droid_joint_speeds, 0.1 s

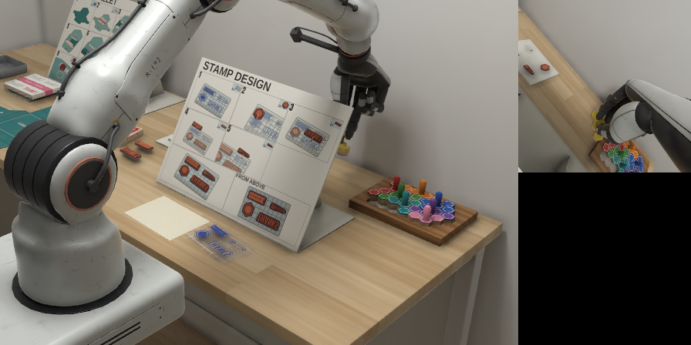R joints -1 45 70 2 46 -36, 805 64 148, -17 -3 -99, 94 30 -17, 5, tips 22 53 177, 34 81 178, 9 78 178, -14 58 86, -31 57 78. Torso joints 595. Base. Camera -426 -792 802, 66 59 -46, 67 -74 2

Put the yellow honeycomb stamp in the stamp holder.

[0.33, 0.06, -0.06, 0.64, 0.32, -1.54, 1.00, 0.000, 0.000, 0.000, 0.000, 0.000, 0.000, 0.000, 0.000, 0.000, 0.000, 0.000, 0.000, 0.000, 0.000, 0.000, 0.000, 0.000, 0.000, 0.00]
